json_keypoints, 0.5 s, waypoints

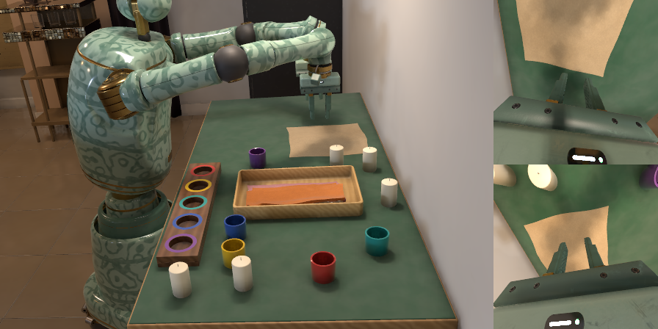R 654 -86 917, -1 -1 -100, -100 -5 1, 33. L 646 88 917, 1 0 -100, -100 -3 0, 32. Base. Camera 577 -1522 1467, -10 89 -44, 99 7 -8
{"right": {"points": [655.4, -85.2, 1037.0, 680.5, -85.0, 916.7, 627.5, -87.4, 917.4]}, "left": {"points": [645.1, 88.7, 1037.4, 619.6, 87.6, 917.3, 671.7, 89.0, 917.5]}, "base": [0.0, 0.0, 0.000]}

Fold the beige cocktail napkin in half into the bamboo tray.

{"right": {"points": [682.0, -89.6, 947.4, 709.5, -89.3, 827.1, 651.9, -91.8, 827.7]}, "left": {"points": [673.6, 80.9, 949.8, 646.2, 79.7, 829.5, 703.3, 81.2, 830.0]}, "base": [0.0, 0.2, 0.000]}
